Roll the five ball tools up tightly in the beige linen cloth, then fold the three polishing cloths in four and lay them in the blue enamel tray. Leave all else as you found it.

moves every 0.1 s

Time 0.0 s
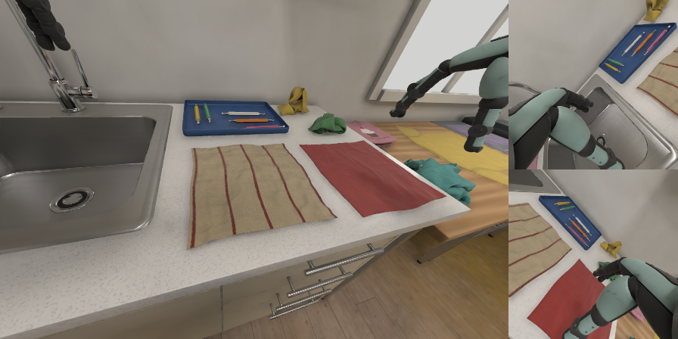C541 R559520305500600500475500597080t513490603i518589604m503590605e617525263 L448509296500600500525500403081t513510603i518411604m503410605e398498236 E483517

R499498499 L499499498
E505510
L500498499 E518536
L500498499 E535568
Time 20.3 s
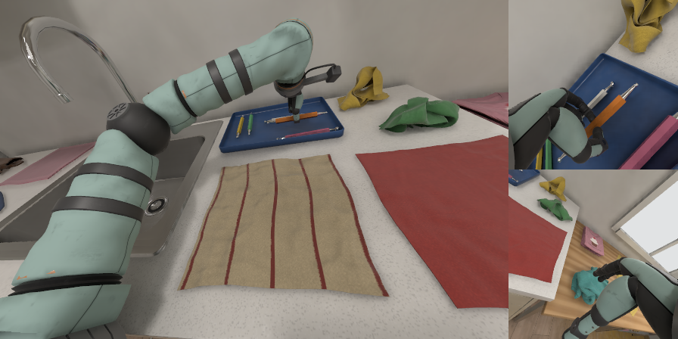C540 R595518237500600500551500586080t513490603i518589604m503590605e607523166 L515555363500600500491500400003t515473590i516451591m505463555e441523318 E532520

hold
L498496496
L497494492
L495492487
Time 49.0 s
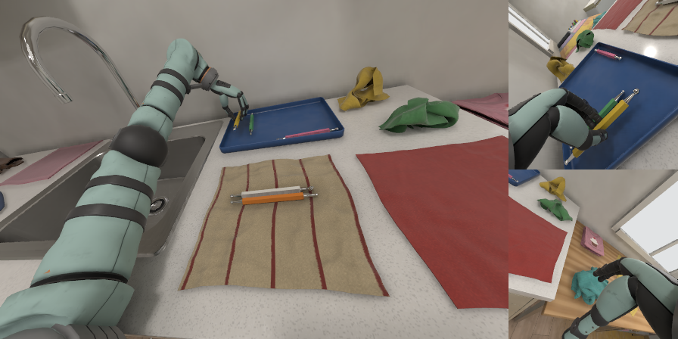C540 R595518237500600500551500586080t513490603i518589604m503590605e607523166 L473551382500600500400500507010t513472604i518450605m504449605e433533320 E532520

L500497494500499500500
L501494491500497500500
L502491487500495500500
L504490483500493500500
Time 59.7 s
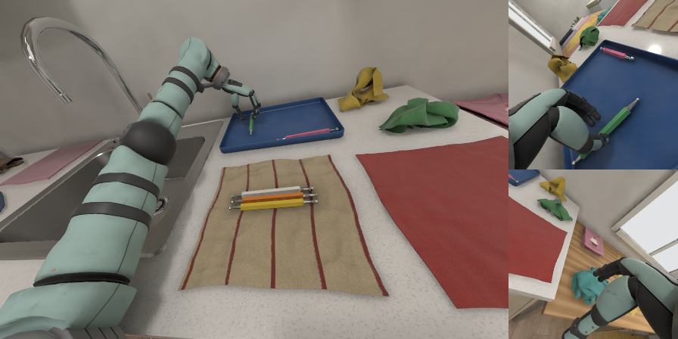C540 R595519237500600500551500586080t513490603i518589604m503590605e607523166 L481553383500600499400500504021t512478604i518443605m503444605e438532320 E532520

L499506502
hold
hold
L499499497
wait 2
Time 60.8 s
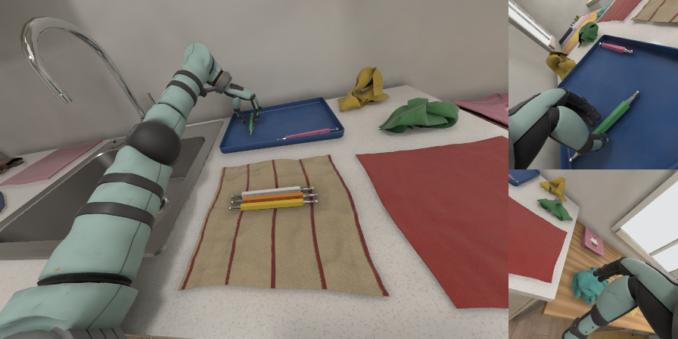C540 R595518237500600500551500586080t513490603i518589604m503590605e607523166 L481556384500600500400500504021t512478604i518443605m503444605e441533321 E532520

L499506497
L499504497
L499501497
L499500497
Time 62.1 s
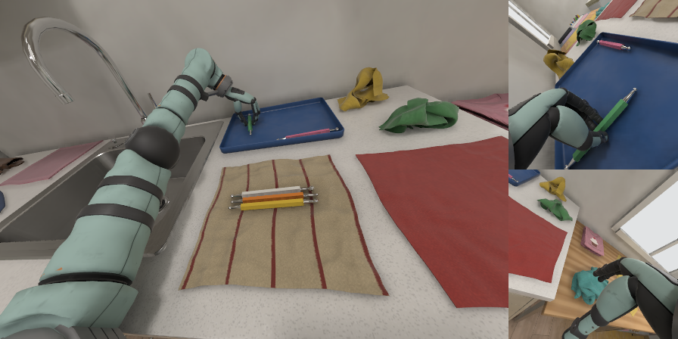C540 R595519237500600500551500586080t513490603i518589604m503590605e607523166 L481558384500600500400500504011t512475605i518451606m503452606e439535321 E532520

Lt501492498i500503499m500501499
L499500498
Lt501492498i499504499m500503499
Lt501492498
hold
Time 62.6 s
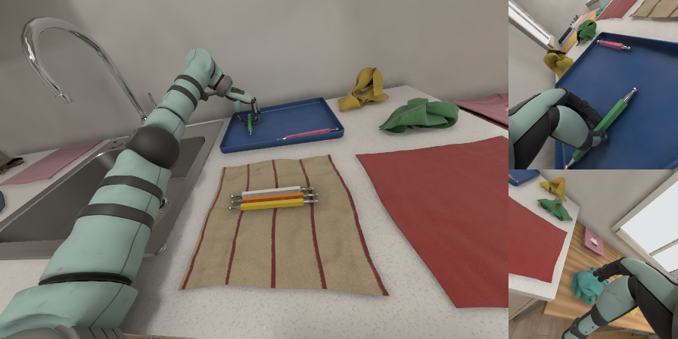C540 R595519237500600500551500586080t513490603i518589604m503590605e607523166 L481558384500600500400500504010t512473605i518451605m503451605e439535321 E532520

hold
L499496498
L499492498
L500489497
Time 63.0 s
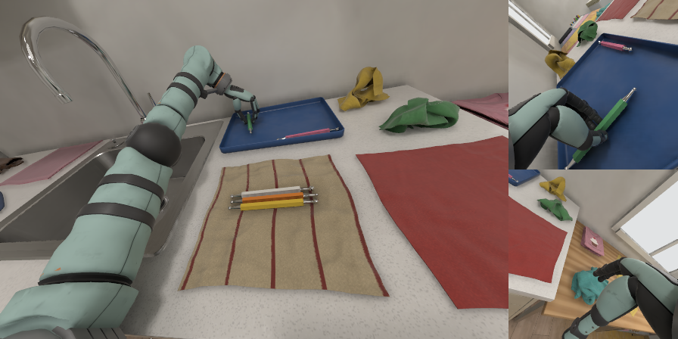C540 R595518237500600500551500586080t513490603i518589604m503590605e607523166 L481556384500600500400500504009t513473605i517451605m503452605e440533321 E532520

L500488495
L500488494
L499488494
L499492495
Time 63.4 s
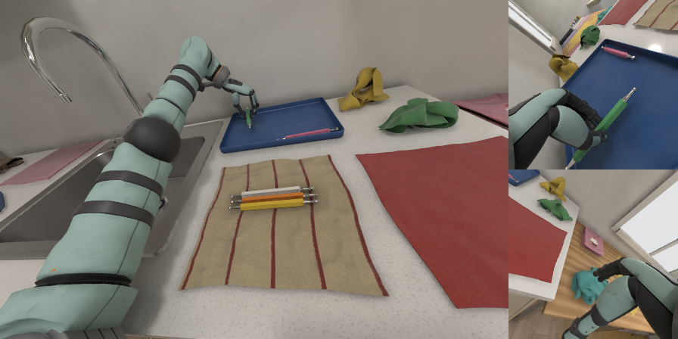C540 R595518237500600500551500586080t513490603i518589604m503590605e607523166 L481552383500600500400500504009t513473605i517451605m503452605e442530320 E532520

hold
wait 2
Lt500493498
hold
L499496494500499500500
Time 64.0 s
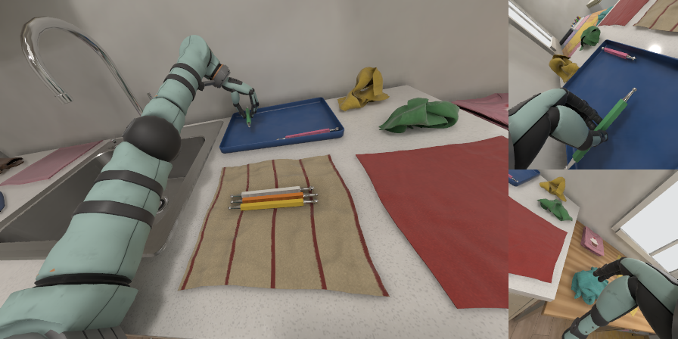C540 R595518237500600500551500586080t513490603i518589604m503590605e607523166 L481552383500600500400500504009t512473605i517451605m503452605e442530320 E532520

L500494490500498500500
L500492486500496499500
L500490482500494499500
L501491480500494500500
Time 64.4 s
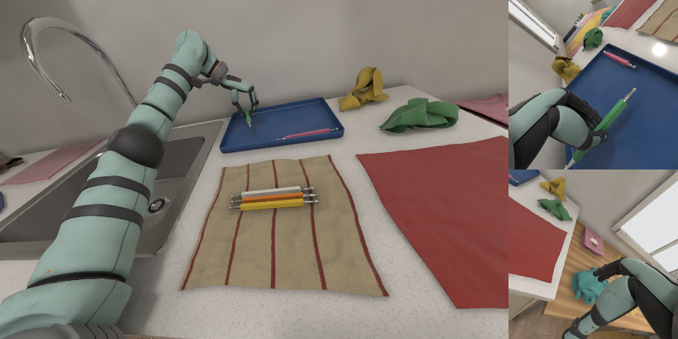C540 R595518237500600500551500586080t513490603i518589604m503590605e607523166 L482549378500600500400500498009t512473605i517451605m503452606e429533320 E532520

L501493480500494500500
L501496481499493499500
L502498482499492499500
L502498482500491500500
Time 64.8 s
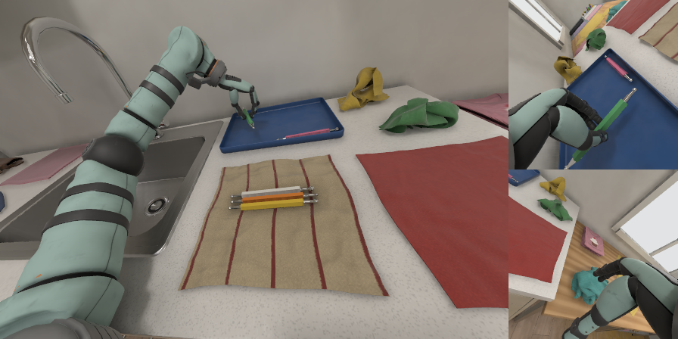C540 R595519237500600500551500586080t513490603i518589604m503590605e607523166 L483547370500600500401500487009t512473605i517451605m503452606e418534318 E532520

L502499481500490500500
L502498479499489500500
L503498479499488500500
L503499479499487499500t499493498
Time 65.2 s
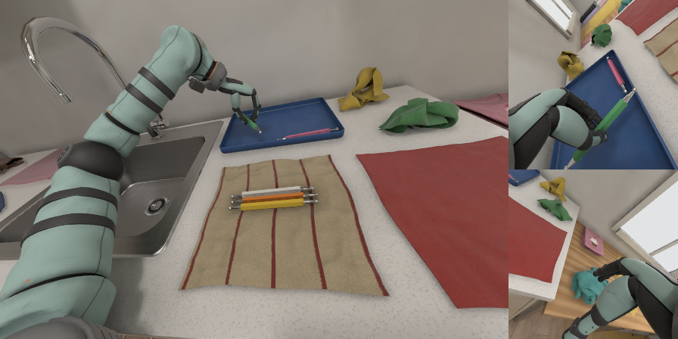C540 R595518237500600500551500586080t513490603i518589604m503590605e607523166 L484547362499600500405500470009t512473605i517451605m503452606e410533315 E532520

L503499478500487499500
L503498478500486500500
L503498478500486500500
L503498478500485500500
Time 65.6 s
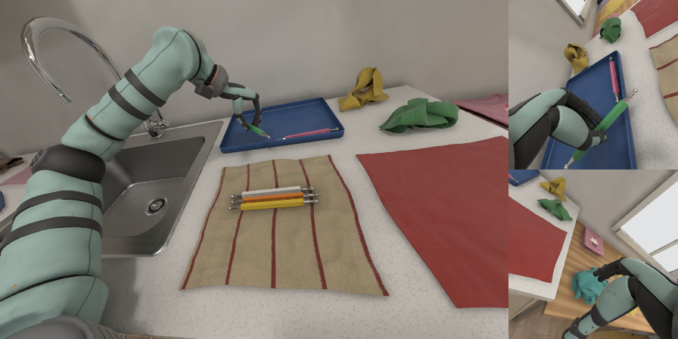C540 R595519237500600500551500586080t513490603i518589604m503590605e607523166 L485547353500600500412500452009t511473604i517451605m503451606e403531311 E532520

L503499478499485500500
L504498478499485499500
L504498477500485500500
L503498477500485500500
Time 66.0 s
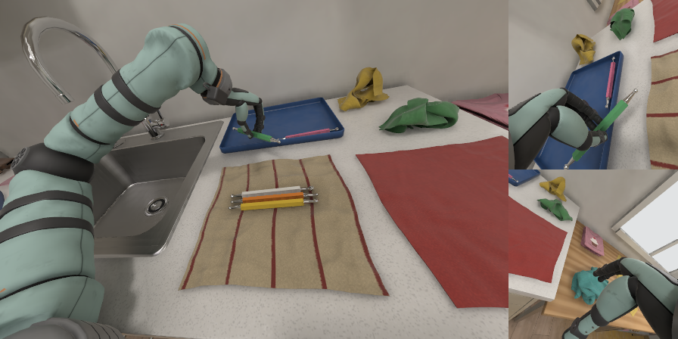C540 R595519237500600500551500586080t513490603i518589604m503590605e607523166 L487547342500600501427501431009t511473604i517451605m503451606e402528309 E532520

L503498478499485500500
L504498478499486500500
L504499478500486500500
L503499479500486500500
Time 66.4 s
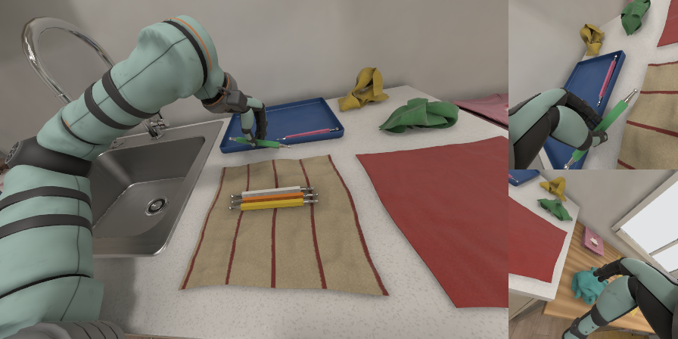C540 R595519237500600500551500586080t513490603i518589604m503590605e607523166 L489547333500600501445501417009t511473604i517451605m503451606e404525309 E532520

L503498479499487500500
L503498479499488500500
L502498480500489500500
L502498481500490500500
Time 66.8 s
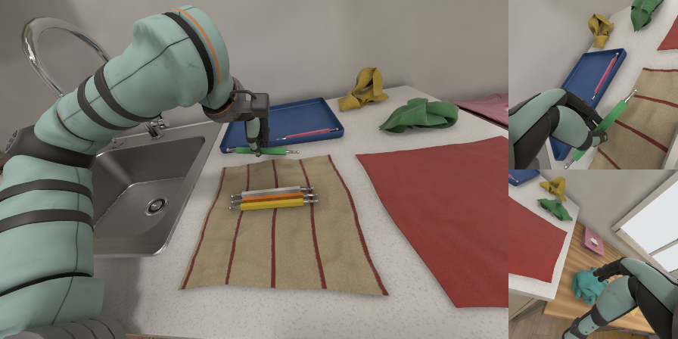C540 R595519237500600500551500586080t513490603i518589604m503590605e607523166 L490547324500600501461501408009t511473604i517451605m503451606e408521310 E532520

L502499482500491500500
L502499483500493500500
L501498483499494500500
L501500483499495500500
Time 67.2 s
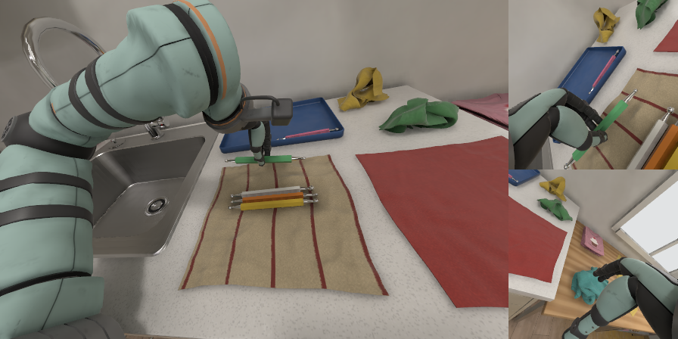C540 R595519237500600500551500586080t513490603i518589604m503590605e607523166 L491547316500600500473500404009t511473604i517451605m503451606e412517310 E532520

L501503484500496500500
L500506483500496500500
L500509484500496500500
L500509485500497500500
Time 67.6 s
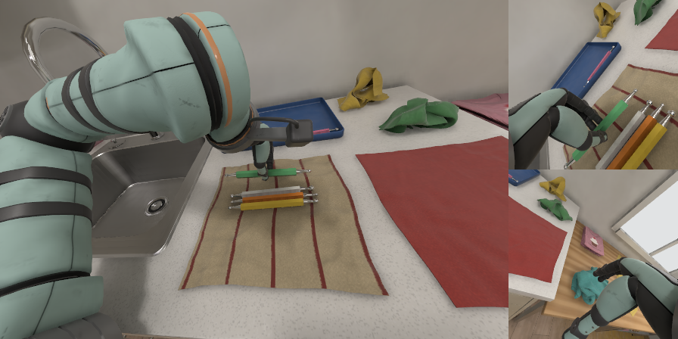C540 R595519237500600500551500586080t513490603i518589604m503590605e607523166 L491551310500600501479501402009t511473604i517451605m503451606e415514310 E532520

L500509486499497500500
L500507490
L500504494500499500500
L499501496
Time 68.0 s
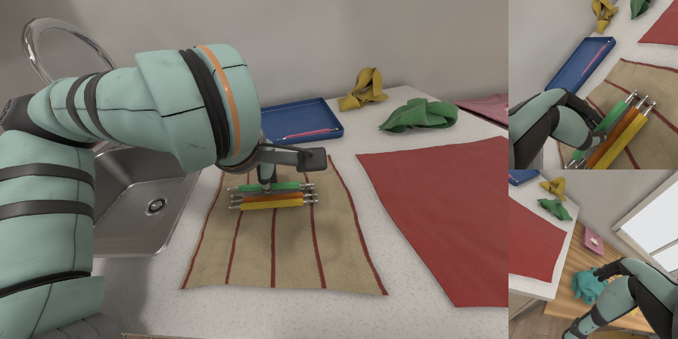C540 R595519237500600500551500586080t513490603i518589604m503590605e607523166 L492554306500600500482500402009t511473604i517451605m503451606e418512310 E532520

L499499498
hold
hold
L499500499500498500500
